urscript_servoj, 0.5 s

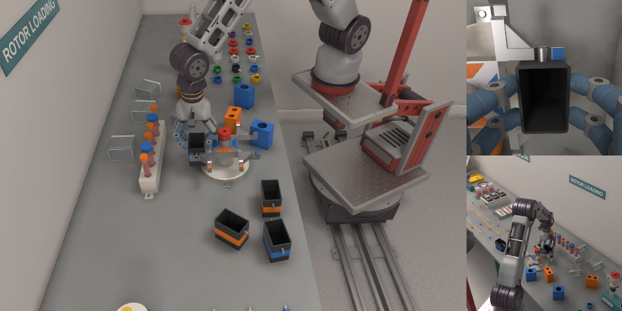R joints -9 38 96 0 46 35, 880 94 101, 0 0 -100, 90 -43 0, 42, tips 19 -29 146, 18 29 146, -18 29 146, -18 -29 146. Torso joints 376. Base. Camera 1157 858 785, -34 -65 -68, -89 46 0
servoj([-0.1605, 0.6679, 1.6678, -0.0022, 0.8059, 0.6036])
rq_move(170)
set_thumb([0.019, -0.029, 0.146])
set_index([0.018, 0.029, 0.146])
set_middle([-0.018, 0.029, 0.146])
set_ring([-0.018, -0.029, 0.146])
set_torso([0.376])
set_base([0.000, 0.000, 0.0000])

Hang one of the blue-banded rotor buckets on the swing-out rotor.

servoj([-0.1586, 0.6756, 1.6686, -0.0019, 0.7972, 0.6015])
rq_move(196)
set_thumb([0.019, -0.030, 0.146])
set_index([0.018, 0.028, 0.146])
set_middle([-0.018, 0.028, 0.146])
set_ring([-0.018, -0.028, 0.146])
set_base([0.000, 0.000, -0.0001])
